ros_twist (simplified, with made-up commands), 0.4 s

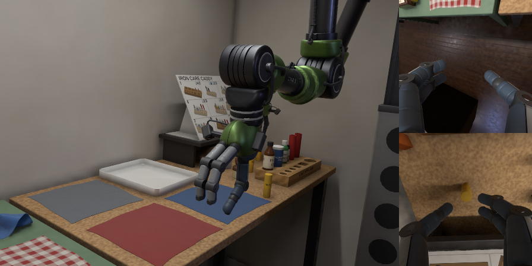R 511 -444 931, 0 0 -100, -4 100 0, 40, tips 0 -29 146, 12 28 147, -12 28 147. L 94 552 1002, 2 52 -86, -3 -86 -52, 60, tips 0 39 145, 12 -38 146, -12 -38 146. Base. Camera -210 1039 1226, 58 -79 -19, -80 -60 6

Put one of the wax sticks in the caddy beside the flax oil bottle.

right_twist: {linear: {x: 0.000, y: 0.000, z: -0.091}, angular: {x: 0.00, y: 0.00, z: 0.01}}
right_gripper: {position: 0.040}
right_thumb: {thumb_x: 0.000, thumb_y: 0.000, thumb_z: 0.000}
right_index: {index_x: 0.000, index_y: 0.000, index_z: 0.000}
right_middle: {middle_x: 0.000, middle_y: 0.000, middle_z: 0.000}
left_twist: {linear: {x: 0.000, y: 0.000, z: 0.000}, angular: {x: 0.00, y: 0.00, z: 0.00}}
left_gripper: {position: 0.061}
left_thumb: {thumb_x: 0.000, thumb_y: 0.000, thumb_z: 0.000}
left_index: {index_x: 0.000, index_y: 0.000, index_z: 0.000}
left_middle: {middle_x: 0.000, middle_y: 0.000, middle_z: 0.000}
cmd_vel: {linear: {x: 0.000, y: 0.000}, angular: {z: 0.000}}
